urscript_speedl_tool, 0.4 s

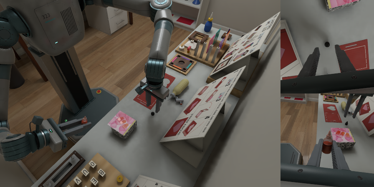R -252 653 366, 62 49 61, 70 0 -71, 24. L 49 709 483, 0 100 0, -75 0 66, 46. Base. Camera 778, -2 78 63, 100 2 0

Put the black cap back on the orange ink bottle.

speedl(in_tool([0.000, 0.000, 0.000, 0.00, 0.00, 0.00]), a=5) # right
rq_move(211) # right
speedl(in_tool([-0.001, 0.000, 0.101, 0.00, 0.00, 0.00]), a=5) # left
rq_move(164) # left
set_base([0.000, 0.000, 0.000])
